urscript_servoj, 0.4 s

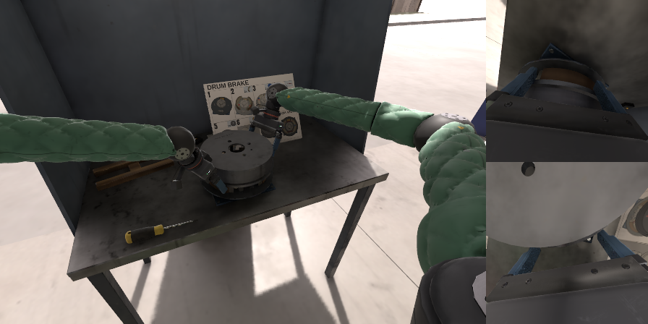R joints 75 64 -78 87 -71 87 -88, 791 -481 897, -15 42 -89, 95 32 -1, 110. L joints 100 13 -110 103 84 -46 24, 704 -237 894, 15 -41 -90, 94 34 0, 110. Torso joints 628. Base. Head -29 36. Camera 149 -54 1401, 70 -38 -60, -48 -88 0
servoj([1.3134, 1.1243, -1.3570, 1.5250, -1.2305, 1.5180, -1.5305]) # right
rq_move(0) # right
servoj([1.7396, 0.2237, -1.9201, 1.7971, 1.4683, -0.7960, 0.4108]) # left
rq_move(0) # left
set_torso([0.628])
set_base([0.000, 0.000, 0.0000])
set_head([-0.5012, 0.6240])

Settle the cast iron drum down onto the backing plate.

servoj([1.2858, 1.1855, -1.3410, 1.6161, -1.1984, 1.4202, -1.3810]) # right
servoj([1.6915, 0.2404, -1.8682, 1.7244, 1.5853, -0.7718, 0.0941]) # left
set_torso([0.629])
set_base([0.000, 0.000, 0.0001])
set_head([-0.4987, 0.6248])
